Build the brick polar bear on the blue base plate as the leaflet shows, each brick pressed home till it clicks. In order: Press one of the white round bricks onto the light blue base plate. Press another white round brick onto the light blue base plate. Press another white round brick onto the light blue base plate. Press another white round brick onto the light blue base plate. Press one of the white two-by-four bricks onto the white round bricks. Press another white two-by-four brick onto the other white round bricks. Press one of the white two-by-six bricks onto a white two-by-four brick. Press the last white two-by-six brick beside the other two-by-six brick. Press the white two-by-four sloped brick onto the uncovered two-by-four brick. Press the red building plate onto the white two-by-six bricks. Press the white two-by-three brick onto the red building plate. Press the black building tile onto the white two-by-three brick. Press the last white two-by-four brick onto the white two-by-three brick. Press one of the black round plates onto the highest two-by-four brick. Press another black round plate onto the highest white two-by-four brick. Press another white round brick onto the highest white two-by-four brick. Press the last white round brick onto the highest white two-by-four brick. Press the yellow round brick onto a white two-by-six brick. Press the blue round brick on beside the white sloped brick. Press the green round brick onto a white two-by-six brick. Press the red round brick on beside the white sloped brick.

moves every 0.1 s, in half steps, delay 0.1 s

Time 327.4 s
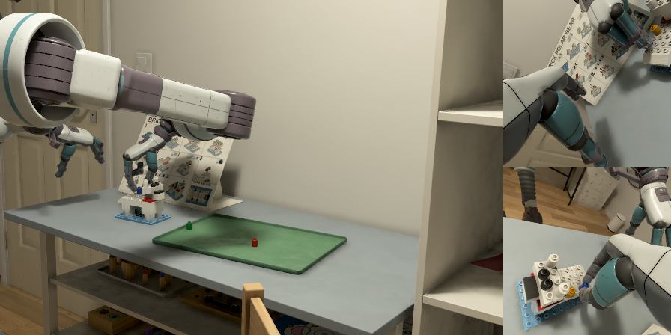C511 R410613746498600499404497473001t522543653i524573654m509556579e484543661 L359599760489588547426524437119t522514652i530370654m506370654e230564713

R500514500
R500512500
hold
hold
hold
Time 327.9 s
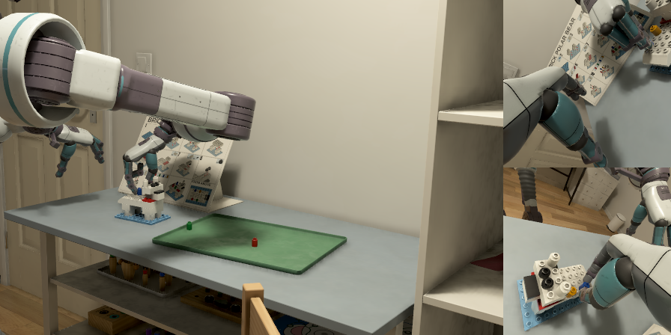C511 R410614746498600499404497473001t522543653i524573654m509556579e484544661 L359599760489588547426524437119t522514652i530370654m506370654e230564713

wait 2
R500500500t501506499i501495499
Rt500501500i500499500
R500500500t500499500i500501500
R500496500
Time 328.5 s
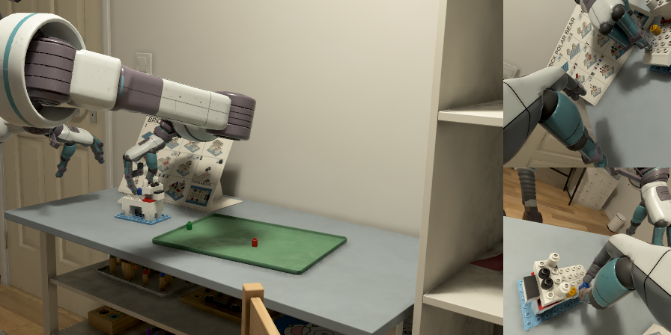C511 R410613746498600498404497473004t521541653i524574655m509556579e484544661 L359599760489588547426524437119t522514652i530370654m506370654e230565713

R501478498500496500500t500499500i500501500
R505454496500490500500
R518434483501482498500t500495500i499505500m500500501e512462500
R533428468501474498500t500494500i499506500m500498505
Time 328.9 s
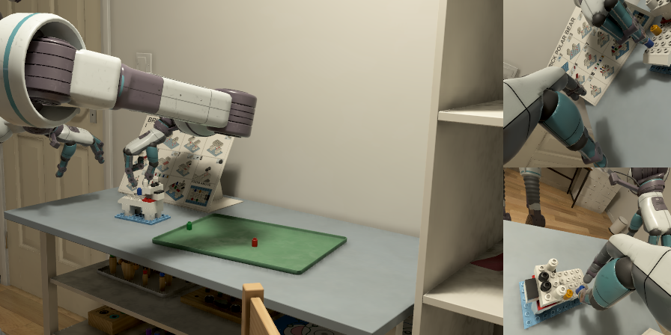C511 R411605744498600499406498465006t521540653i524576655m509556579e486540661 L359599760489588546426524437119t522514652i530370654m506370654e230565713

R552438452500468500500m500497506
R569456436498464499500t500497500i499503500m500500507
R578476428498466499500m500500504e537478450
R579490426498470499500i500501500m500500503e537480445
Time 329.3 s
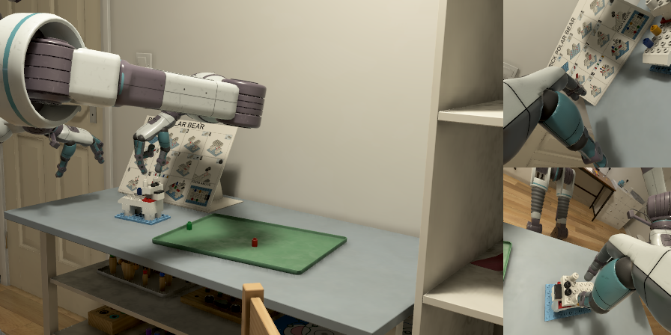C511 R425594732498600500418499443013t521535653i523581655m509554586e493534652 L359599760489588546426524437119t522514652i530370654m506370654e230564713

R579504426498470496500m500500503e535486446
R579518426498468496500e531496444
R575536433498468499500m500500503e525506447
R566554441498468499500m499500503e518510459
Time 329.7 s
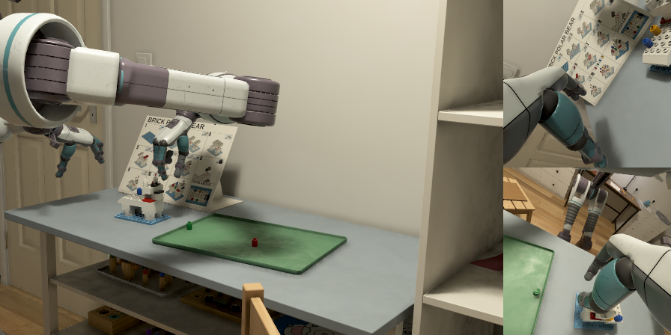C511 R442598716499600500433500426013t521534653i523582655m509554589e500533639 L359599760489588547426524437119t522514652i530370654m506370654e230564713

R548572454499472497500
R532578470499476497500m500501503
R518570485498482499500
R510560492498488499500
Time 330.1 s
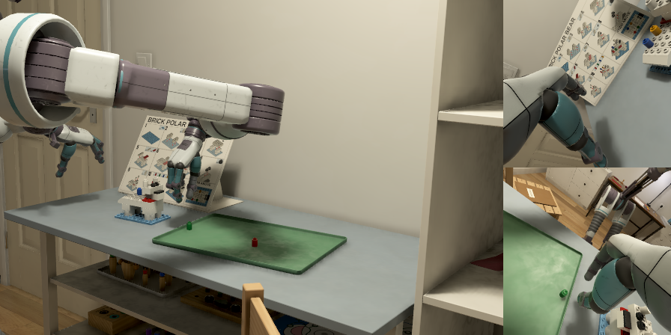C511 R450613709499600500448499415014t521534653i523582655m509554593e501538635 L359599760489588547426524437119t522514652i530370654m506370654e230565713

R502546497499492497500e494512506
R501532498e496506507
R500516500e499502502
hold
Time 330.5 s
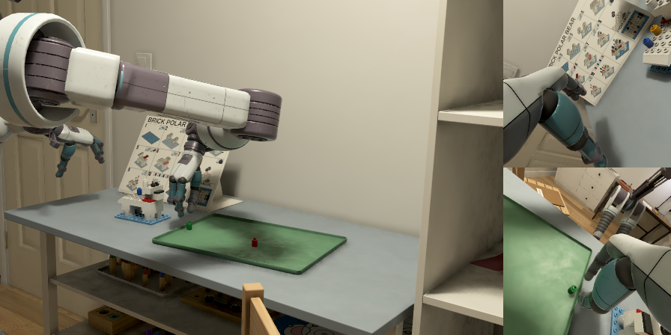C511 R450621708500600499451499413014t521534653i523582655m509555593e500540637 L359599760489588546426524437119t522514652i530370654m506370654e230565713

hold
hold
R509502496
R517506491
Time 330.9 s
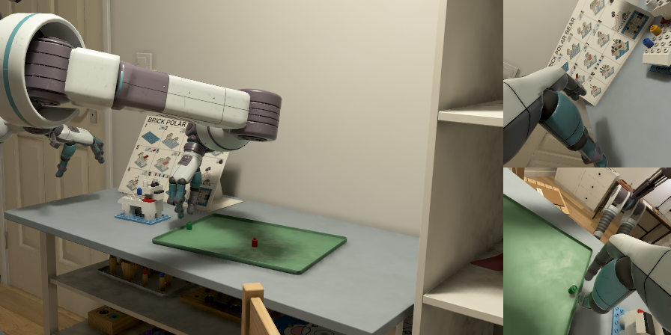C511 R451621708500600499451500413014t521534653i523582655m509555593e500540636 L359599760489588547426524437119t522514652i530370654m506370654e230565713

R514516492
R508526495
R501528498
R500524500
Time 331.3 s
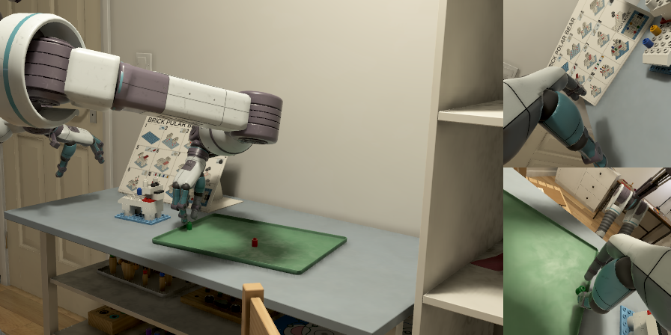C511 R453625707500600499451500413014t521534653i523582655m509555593e500542635 L359599760489588547426524437119t522514652i530370654m506370654e230565713

R499518502
R500514500
hold
hold
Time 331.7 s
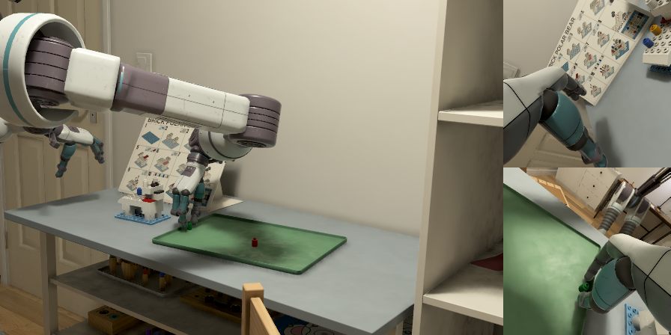C511 R453628707500600499451500413014t521534653i523582655m509555593e500544635 L359599760489588547426524437119t522514652i530370654m506370654e230565713

hold
Rt500503500i500497500
Rt500504500i500496500
Rt500504500i500496500
Rt500504500i500496500
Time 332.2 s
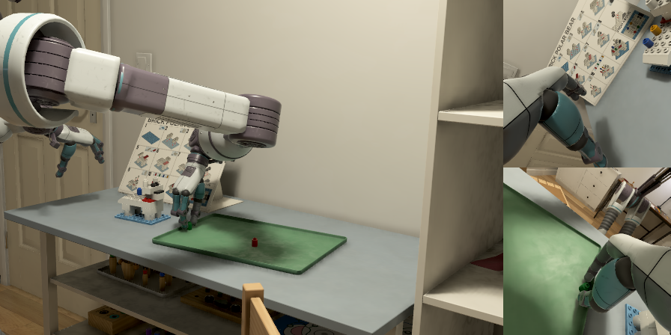C511 R453628707500600499451500413009t521538653i523579655m509555593e500543635 L359599760489588547426524437119t522514652i530370654m506370654e230565713

Rt500504500i500496500
Rt500504500i501496500
Rt500504500i501496500
Rt500499500i500499500
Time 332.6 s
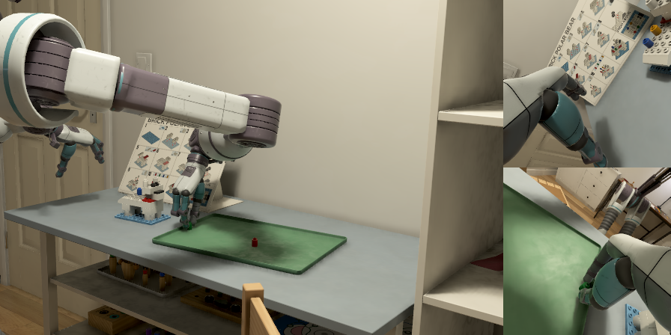C511 R453628707500600499451500413003t521541653i524575655m509555593e500543635 L359599760489588547426524437119t522514652i530370654m506370654e230565713

Rt500504499i500496499m500500499
Rt501509497i501491497m500499496
Rt501513496i502488496
Rm500500496
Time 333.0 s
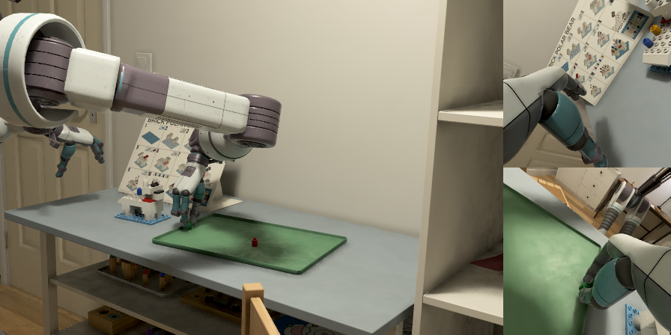C511 R453628707500600499451500413001t521542653i524573655m509554590e500543635 L359599760489588547426524437119t522514652i530370654m506370654e230565713

Rt501512497m500500496
R500498500m500500496
R500486500m500500496
R500464500i502488496m500500496
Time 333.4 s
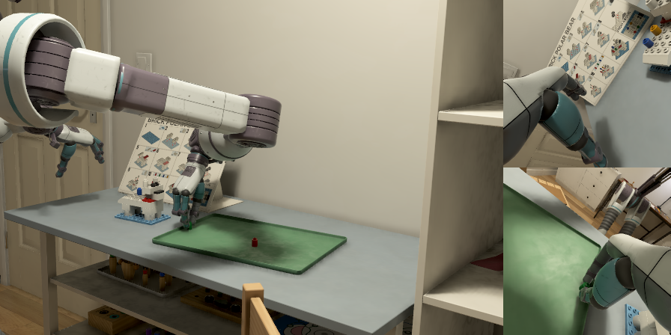C511 R453627707500600499451500413001t521543653i524573655m509554585e500543635 L359599760489588546426524437119t522514652i530370654m506370654e230565713

R497442501500498500500e507470500
R493424503500496500500m500500496
R486410508499494502500
R478404513499494502500
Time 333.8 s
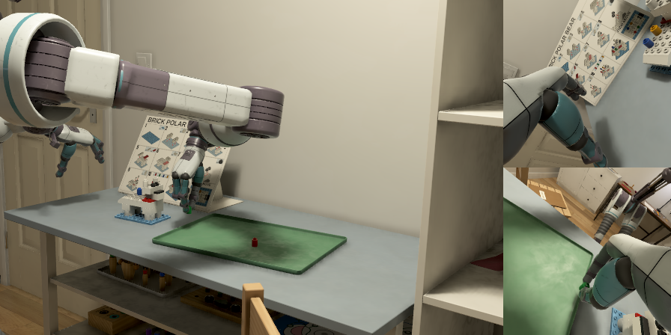C511 R451611707500600500453500412001t521543653i524573654m509554581e502537635 L359599760489588547426524437119t522514652i530370654m506370654e230564713

R467408520497492501500t502512496m500501498e493464531
R451416527497490501500e483460551
R435432538497488501500e474454566
R422454544497488501500e463464578
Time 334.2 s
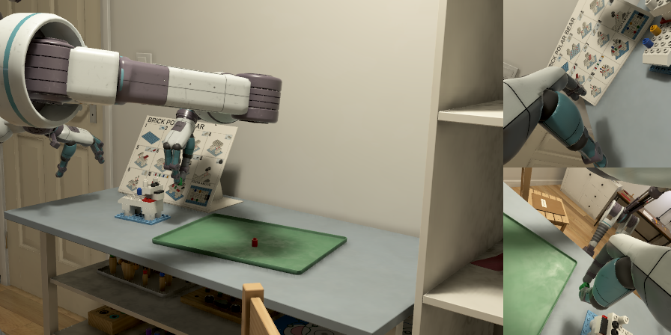C511 R441593713500600499459499409001t521543653i524573654m509555579e498528645 L359599760489588547426524437119t522514652i530370654m506370654e230565713

R414476551497490501500e454468584
R410496553497490501500e446472586
R411512551499488502500e441488583
R415526549500486500500e438508577
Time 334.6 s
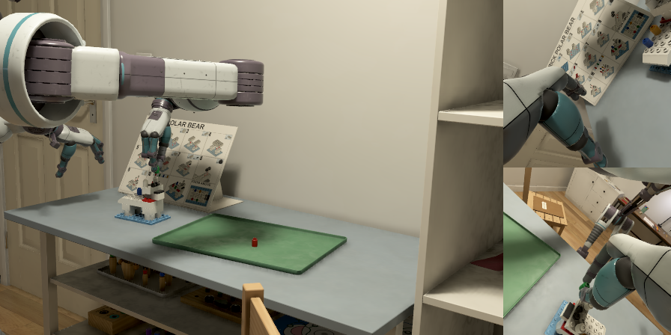C511 R425590723500600497466497406001t521543653i524573654m509555579e490523659 L359599760489588547426524437119t522514652i530370654m506370654e230565713

R430544539500486500500e443526564
R453560528499488502500e455532543
R477566514499492502500e471532525
R492560505502496501500
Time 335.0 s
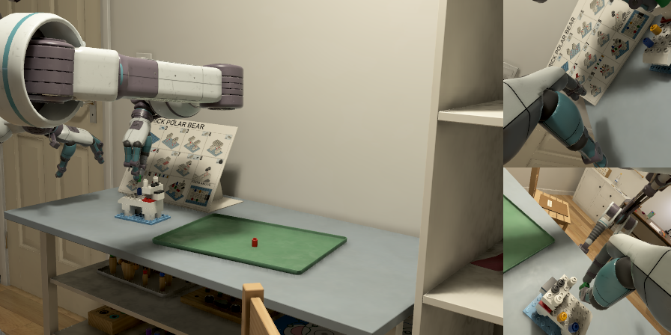C511 R411603731500600495476495403001t521543653i524573654m509555579e476529674 L359599761489588547426524437119t522514652i530370654m506370654e230564713

R500550500
R500538500
R500524500
hold
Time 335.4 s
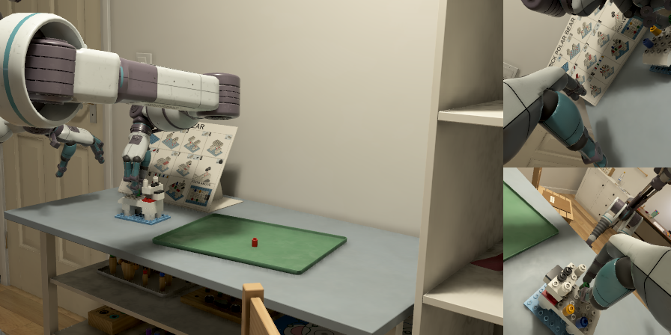C511 R411611731500600496476496403001t521543653i524573654m509555579e475534674 L359599760489588547426524437119t522514652i530370654m506370654e230564713

hold
hold
R498502499504500498500
R497504498506500494500
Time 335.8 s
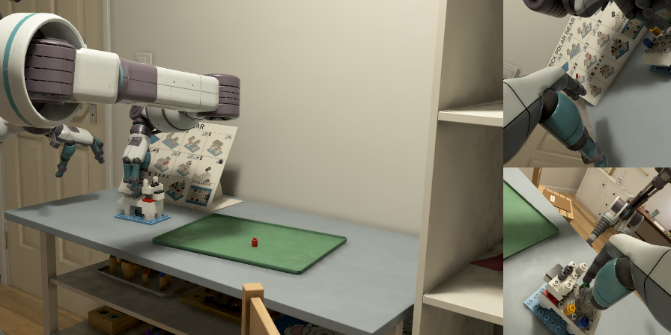C511 R411612731500600497476497403001t521543653i524573654m509555579e475534674 L359599760489588547426524437119t522514652i530370654m506370654e230564713

R498506496505500496500
R498506499
R500504500
R501502503
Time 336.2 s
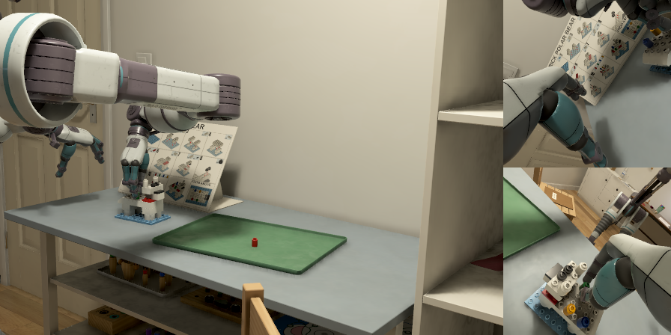C511 R410613731502600499476500403001t521543653i524573654m509555579e475534674 L359599760489588547426524437119t522514652i530370654m506370654e230564713

R501502503498500499500
R500502504496500500500
R501502505492500502500
R502502504492500502500e489500510
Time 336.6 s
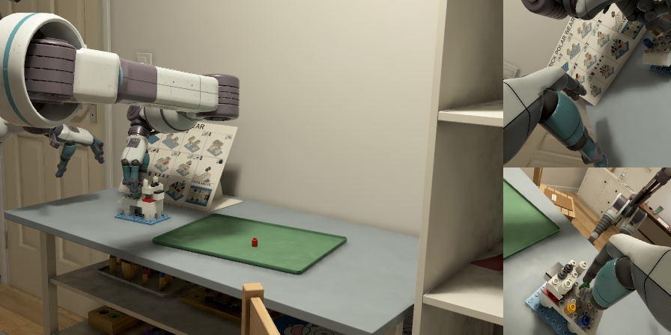C511 R410613731502600496476496403001t521543653i524573654m509555579e474534675 L359599760489588547426524437119t522514652i530370654m506370654e230564713

R502502501495500501500
hold
hold
hold
R500504500
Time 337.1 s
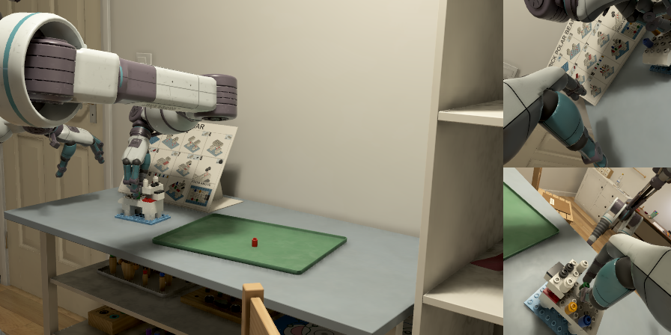C511 R411613731501600494476494403001t521543653i524573654m509555579e473534676 L359599760489588547426524437119t522514652i530370654m506370654e230564713

R499508502
R500510500t503512497i501489497
R500508500
R500510500
